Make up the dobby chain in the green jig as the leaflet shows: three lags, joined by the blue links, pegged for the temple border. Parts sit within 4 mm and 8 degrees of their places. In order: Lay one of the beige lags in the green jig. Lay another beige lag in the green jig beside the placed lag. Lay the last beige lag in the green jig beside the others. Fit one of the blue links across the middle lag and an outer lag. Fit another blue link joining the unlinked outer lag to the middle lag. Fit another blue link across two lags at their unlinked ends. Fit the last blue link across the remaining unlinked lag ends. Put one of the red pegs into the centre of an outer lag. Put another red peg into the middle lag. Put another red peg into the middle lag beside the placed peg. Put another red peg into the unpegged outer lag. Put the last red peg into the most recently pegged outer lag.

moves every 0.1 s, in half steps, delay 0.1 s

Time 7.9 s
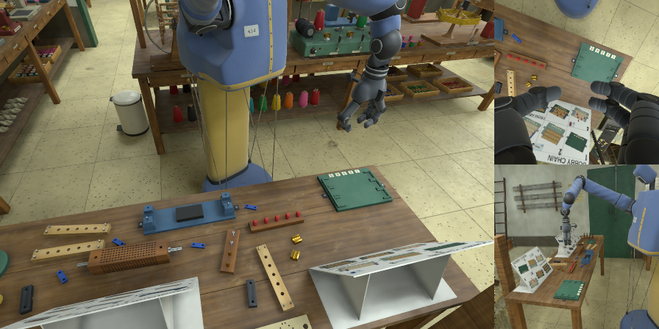C543 R588634432499600501588500548043t500465660i515531660m485531660e488507420

R438540421t500496503i500499500m500499500e444532472
R438540421498504499500t500500496e445530475
R440540423498506499500t500502494
R438538423498506501500t500503496e443552468
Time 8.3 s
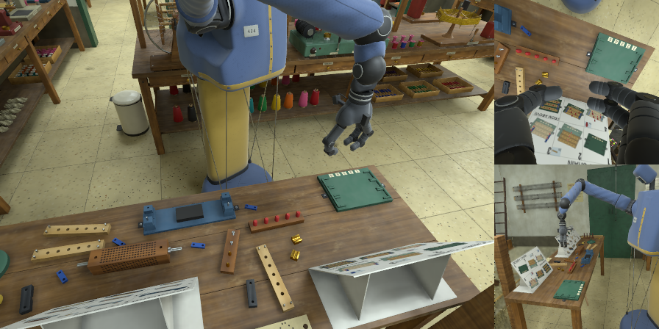C543 R575643414500600501589499545041t500466661i515529660m485529660e475513414

R438540423498504501500t500501499e440568465
R438542421498504499500t500501500e444558472
R440542423498504499500e451542481
R442542424498506499500t500501500e455540484
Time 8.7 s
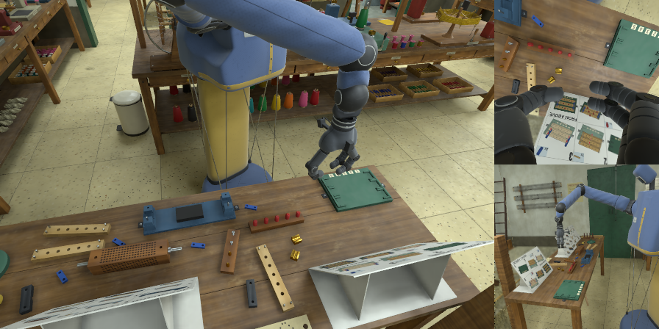C543 R561653397500600501591500542039t500468659i515529660m485529660e462523408

R441544426e450564479
R440546423498504501500e452568479
R439550425499504502500e461554484
R441552426498506499500e470542489
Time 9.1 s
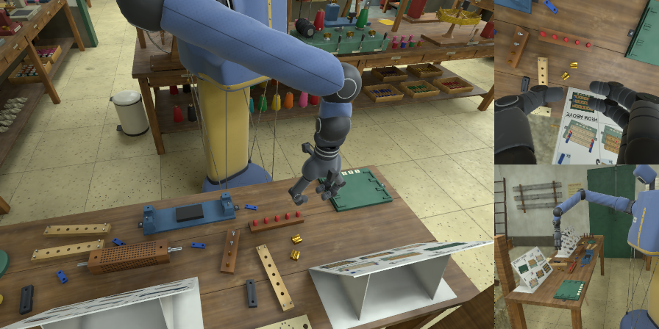C543 R549663380500600501592500539038t500468659i515530660m485530660e451534404

R444556429498506499500e466556488
R446558431e469570486
R446564431498504499500
R449568434
